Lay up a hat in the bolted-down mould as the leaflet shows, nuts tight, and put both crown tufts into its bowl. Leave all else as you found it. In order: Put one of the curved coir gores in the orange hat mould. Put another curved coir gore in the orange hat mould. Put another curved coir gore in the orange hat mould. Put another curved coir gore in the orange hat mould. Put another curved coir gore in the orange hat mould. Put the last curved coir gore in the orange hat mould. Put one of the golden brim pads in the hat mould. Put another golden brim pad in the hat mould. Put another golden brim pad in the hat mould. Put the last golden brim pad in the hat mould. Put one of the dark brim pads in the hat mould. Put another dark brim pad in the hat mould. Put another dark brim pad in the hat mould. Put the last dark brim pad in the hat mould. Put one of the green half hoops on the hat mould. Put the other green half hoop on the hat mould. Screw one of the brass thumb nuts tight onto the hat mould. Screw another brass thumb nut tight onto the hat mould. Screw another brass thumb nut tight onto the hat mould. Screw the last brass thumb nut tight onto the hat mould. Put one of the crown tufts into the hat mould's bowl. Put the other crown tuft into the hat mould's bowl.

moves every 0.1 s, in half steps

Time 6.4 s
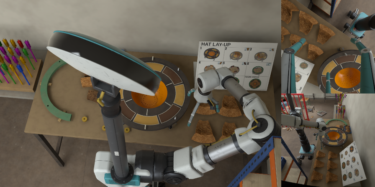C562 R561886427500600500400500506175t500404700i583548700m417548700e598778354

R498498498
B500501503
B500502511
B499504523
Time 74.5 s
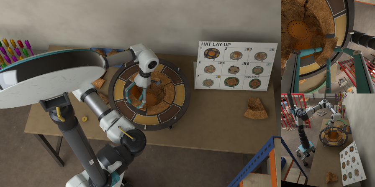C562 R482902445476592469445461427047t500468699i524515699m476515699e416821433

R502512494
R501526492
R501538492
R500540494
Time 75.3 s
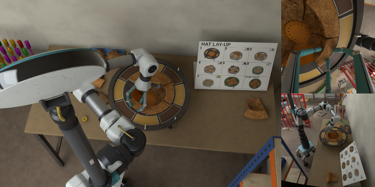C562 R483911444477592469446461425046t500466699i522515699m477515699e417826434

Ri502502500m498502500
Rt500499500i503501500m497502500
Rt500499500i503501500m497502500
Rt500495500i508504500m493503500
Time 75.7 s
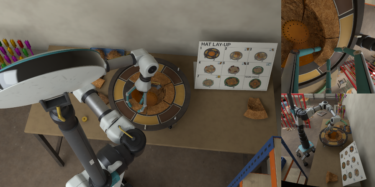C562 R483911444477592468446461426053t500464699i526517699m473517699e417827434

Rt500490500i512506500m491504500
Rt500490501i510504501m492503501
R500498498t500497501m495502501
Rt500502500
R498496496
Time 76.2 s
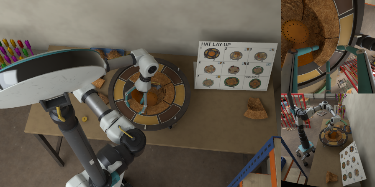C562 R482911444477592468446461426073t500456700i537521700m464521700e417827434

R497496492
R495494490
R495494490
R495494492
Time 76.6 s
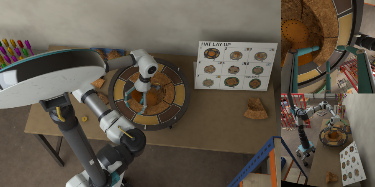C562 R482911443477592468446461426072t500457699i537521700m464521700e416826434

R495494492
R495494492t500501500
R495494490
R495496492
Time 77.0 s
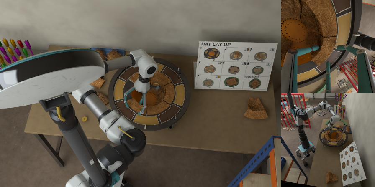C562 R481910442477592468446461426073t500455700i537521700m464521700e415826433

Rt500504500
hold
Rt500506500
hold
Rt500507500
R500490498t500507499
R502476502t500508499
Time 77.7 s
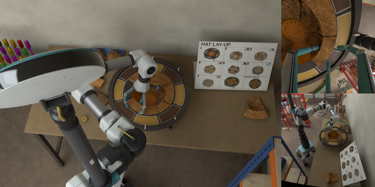C562 R481910442477592469446461425073t500455700i537521700m464521700e415826433

R512456503502500500500t500503499i503502500m496502500
R528438502504498500500
R562434497510496499500t500496500
R602446492516492499500t500495501e566464549
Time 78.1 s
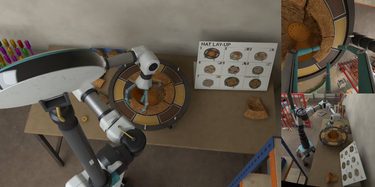C562 R485902443478593471446463424076t500458699i540523700m461523700e418821434

R633462485522490496500e591466563
R651472484526488494500t500498500e610466567
R657478483526488494500e624468566
R657484483526488494500e633468561
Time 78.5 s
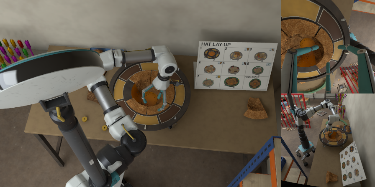C562 R510896442481597482451475417079t500454699i540523700m460523700e435815445

R657492483525488492500
R657500483527486492500
R657506483527486490500
R657514481527486490500
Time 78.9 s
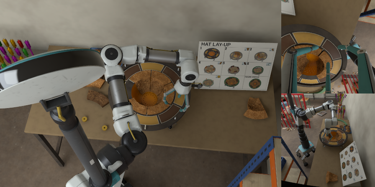C562 R537896442485599496457490410079t500454699i540523700m460523700e460810454

R655520481525488490500
R653526481525488490500e663494505
R653530483525488488500
R653532483525488488500
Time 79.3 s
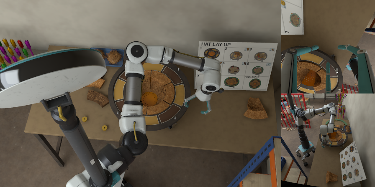C562 R564901440490599510464506407079t500454699i540523700m460523700e487809456

R653534483525488488500
R653534483525488488500
R653536481525488486500
R653536481525488486500
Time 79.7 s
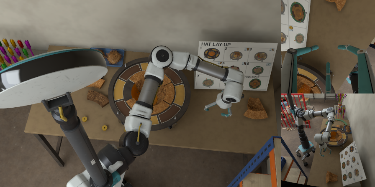C562 R591907439494597524471521406079t500454699i540523700m460523700e514812452

R651536484525488486500
R651536484525488486500
R651536484525488484500
R651536486525488484500
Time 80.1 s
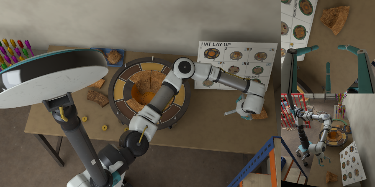C562 R618913438499593536481536409079t500454699i540523700m460523700e537821441

R643534486525490484500
R627530488521492486500
R598522490517494489500
R566514495513496491500
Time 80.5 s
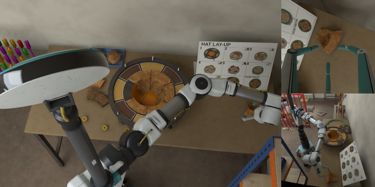C562 R641919437503588547489547413079t500454699i540523700m460523700e554833427

R540506497509498493500
R524502498
R514500499504500498500
R506498500502500498500
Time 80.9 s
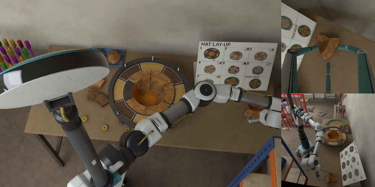C562 R647920437504586551491551415079t500454699i540523700m460523700e558837422

hold
hold
hold
hold
hold
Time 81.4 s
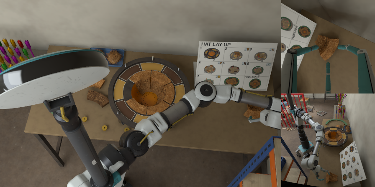C562 R648920437505586551491552415079t500454699i540523700m460523700e558837422

hold
R494496500
hold
hold
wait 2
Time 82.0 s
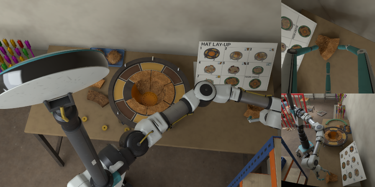C562 R647920437505586551491551415079t500454699i540523700m460523700e558837422

R498516502
R498534506
R499550508
R499552510500502500500
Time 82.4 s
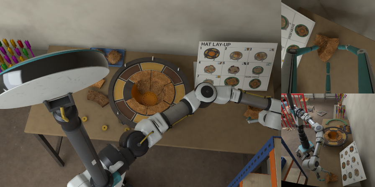C562 R648926439505586551491552415079t500454699i540523700m460523700e559838422

R497546506
R497536506
R498530504
R498524504t500503500i498498500m502499500
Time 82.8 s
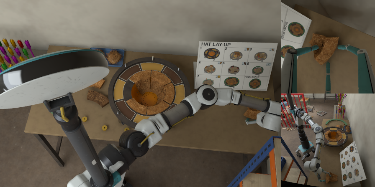C562 R648933440505586551491551415079t500454699i540523700m460523700e560840420

R498518502t500508500i493496500m507496500
R496510500t500512500i490494500m510494500
Rt500512500i489495500m511495500
R498502498t500501500i489495500m511495500
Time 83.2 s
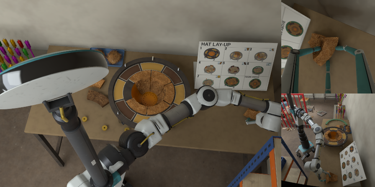C562 R648935440505586551491552415060t500463700i532517700m469518700e560841420

Rt500503499i496499499m503499499
Rt500506499i496498499m503497499
Rt500508499i499499499m501498499
Rt500506499i499498499
Ri499497499m502497499
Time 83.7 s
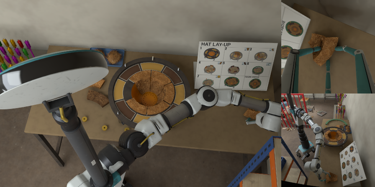C562 R648935440505586551491552415058t500463699i530517699m470517699e560841419

hold
R498488496
R498464496
R490440499498494496500t500506500i495498500m504498500
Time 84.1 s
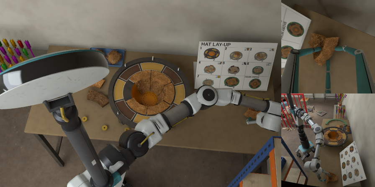C562 R648933440505586551491551415055t500465699i530516698m471516698e560841420

R474424502497482490500
R452418508495462482500i495498500m505497500
R431416512492442475500
R413414517489428469500
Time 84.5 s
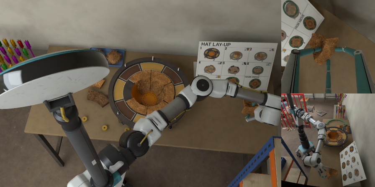C562 R640919441503587549517548414053t500466700i527517699m473517699e554833428

R403414520487420467500
R399414520489416467500
R401416518489416469500
R401418518492414471500
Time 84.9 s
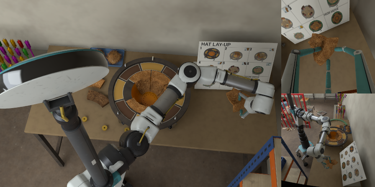C562 R623905444499590544564535431052t500466700i527517699m473516699e541823439

R399420518492414471500e427458544
R397426520494412472500t500507499i495496499m505496499e425460540
R395430521496412472500e421464539
R393436521496412474500e423470534
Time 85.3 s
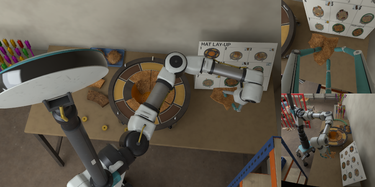C562 R605893448494592539594518472051t500467700i526517699m474517699e526816447

R391442521498412476500
R389450521498412478500
R387454519500412478500
R385460519500412480500e409468519
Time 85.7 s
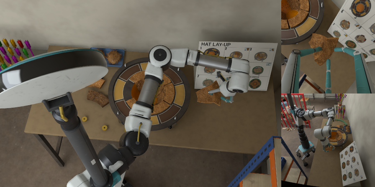C562 R585885451488594533597504523050t500467699i526517699m475516699e510811452

R383464522502410480500e407458512
R381470522505410482500e402460508
R381474522505410484500e402472506
R377480522507410485500
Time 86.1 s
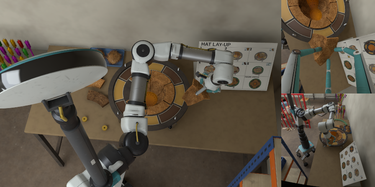C562 R565880455483595528572493569049t500468699i526517699m475516699e492804454

R377484522507410485500
R377486522509410487500e399462486
R377490522509410487500e400458478
R377490522511410489500e402462474
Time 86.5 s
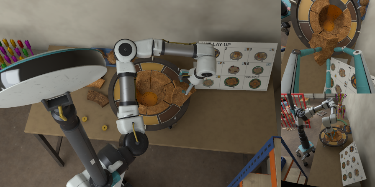C562 R543879459478595522526484595049t500468699i525516699m475516699e473798452

R377494522511410489500e402482476
R376498524513410491500e406488474
R378504524513410493500
R377508522516412495500
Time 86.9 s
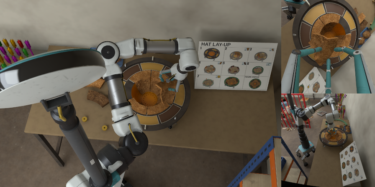C562 R521879462473595516474476594048t500468699i525516699m475516699e454795447

R377510522518412497500
R377514522518412497500
R377518522520410498500
R377522522520410498500
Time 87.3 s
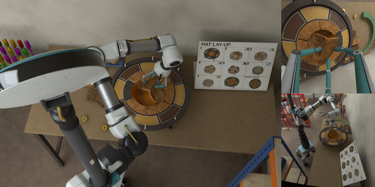C562 R500882466467594510430469564048t500468699i525516699m475516699e439795440

R377524522522412500500
R383530522522418502500
R391540519520428504500
R409556513516446503500e464520483
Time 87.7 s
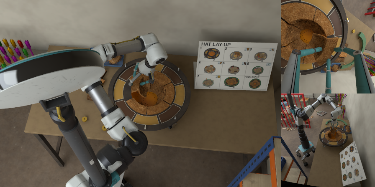C562 R480888470463593505410462521047t500468699i525516699m475516699e427797433

R429570510510466503500e471532494
R450572504506482502500e482536503
R470562500
R482542499
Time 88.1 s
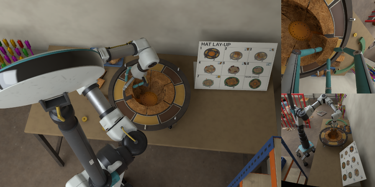C562 R471900471461592504408461510047t500469699i525516699m476516699e422802432

hold
R498506498
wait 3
Rt500506499i496496499m504496499
hold
R502496494
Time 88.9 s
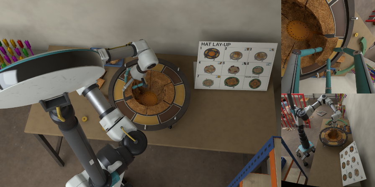C562 R471902471461592504408461510046t500469699i524516699m476515699e422803432

hold
hold
hold
hold
R502516496
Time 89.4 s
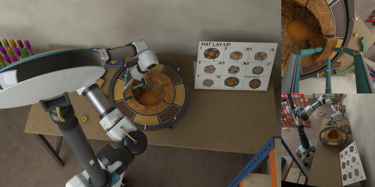C562 R471902471461592504408461510046t500469699i524516699m476515699e422803432

R502534496
R502542496
R500538496
R500530496
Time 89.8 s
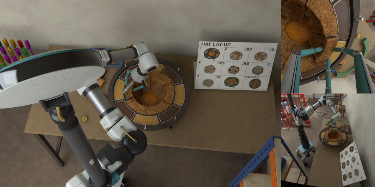C562 R471908470461592504408461510045t500469699i524515699m476515699e422807434

R500524496t500504499i497497499m503497499
Rt500501500i499499500m501499500
Rt500499500i501501500m499501500
R496502498500500500500t500499500i502502500m498501500
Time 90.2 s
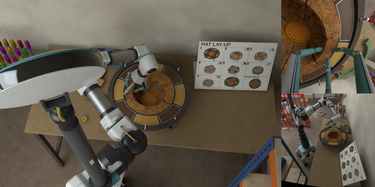C562 R472911470462592504408461510045t500468699i523515699m477515699e422809435

Rt500498500i503502500m497502500
Rt500498500i503501500m496502500
Rt500494500i507503500m491504500
Rt500489500i512505501m486506501
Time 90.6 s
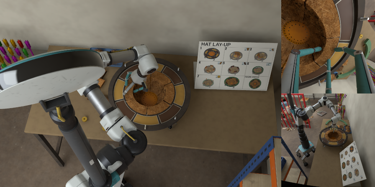C562 R471911470462592504408461510053t500465699i527518698m474518698e422809435

Rt500491500i514506501m485505501
Rt500497501i507503501m494502501
Rt500501500i501500500m500499500
R498494496i498499500m503499500
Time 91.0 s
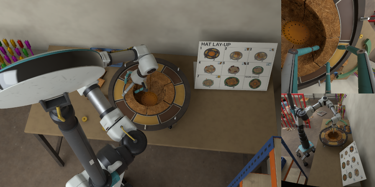C562 R471912470462592504408461510075t500457700i539522700m461522700e422809435

R496494498i498499500
R494494498
R492494499
R492494499
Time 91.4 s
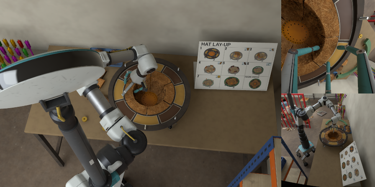C562 R470911471462592504408461510072t500458699i537522700m463521700e422809434

R492494497
R492494497
R494494497
hold
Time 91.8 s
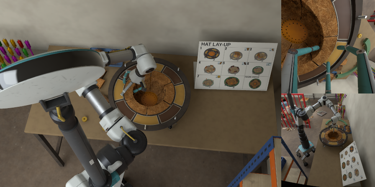C562 R469910471462592504408462510073t500457699i537521700m463521700e421809433

R496496498
hold
Rt500502501
hold
Rt500503500
R502492496t500504500
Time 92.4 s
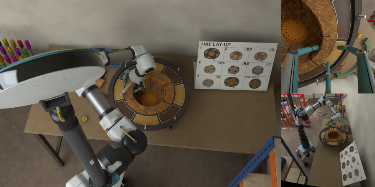C562 R469910471462592504408462510074t500456700i537521700m463521700e420808433

R508480495
R512462495
R510442495t500503499
R506426496t500500499e505462488
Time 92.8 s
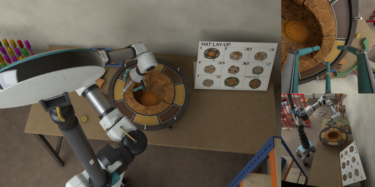C562 R470905470462592504408461510071t500460700i537521700m463521700e421806432

R502416496t500498500e503456482
R502420496t500498500e507456483
R502436498e505468488
R500456498
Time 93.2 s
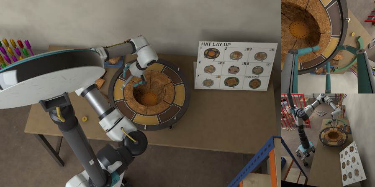C562 R470892470462592504408462510072t500458699i537521700m463521700e421798429

hold
hold
hold
hold
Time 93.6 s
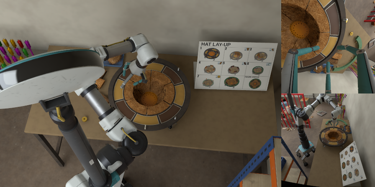C562 R470890470462592504408461510072t500458699i537521700m463521700e421797428

B500501501
B504507510
B510519526
B515533543
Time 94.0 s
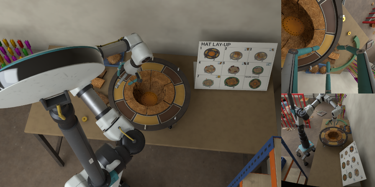C562 R459891471461592502408461505072t500458699i537521700m463521700e413797426

B519544556
B522550563
B522550563
B519544557
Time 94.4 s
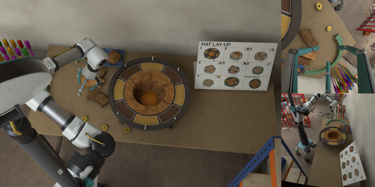C562 R407889459462593495408462488072t500458699i537522700m463521700e374797407

B515533546
B510520530
hold
hold
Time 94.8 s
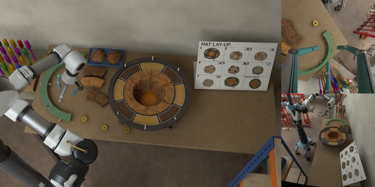C562 R390889453463593493409462481072t500458699i537522700m463522700e357797399

R511502509
hold
hold
hold
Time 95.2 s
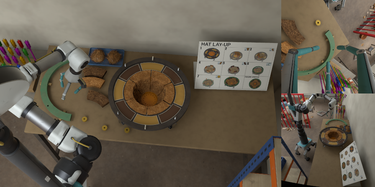C562 R392890455462592492410461482072t500458699i537522700m463522700e358797400

hold
hold
hold
hold
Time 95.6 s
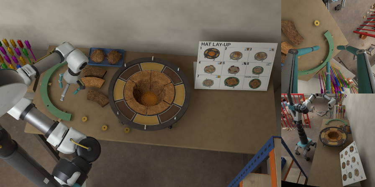C562 R391890454462592492410462482072t500458699i537522700m463522700e357797398

hold
hold
R502498500500502500500t500499500m499500500
R507506509496514496500t500495500i504502500m496502500
